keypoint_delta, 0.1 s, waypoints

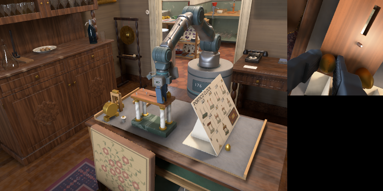R 74 561 1045, 1 100 0, 49 -1 87, 25. Base. Camera 796, -3 45 89, 100 6 0

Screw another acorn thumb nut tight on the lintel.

R504500495494501521505501479 B500499500
